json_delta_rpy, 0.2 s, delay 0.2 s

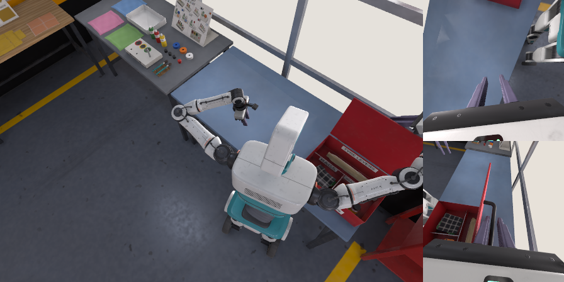R 563 -414 397, 25 62 -74, 94 -34 3, 22. L 361 257 260, 17 -15 -97, -98 -17 -14, 34. Base. Camera -403 -25 1489, 40 29 -87, 46 -88 -8

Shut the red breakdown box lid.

{"right": {"grip": 0.11}}
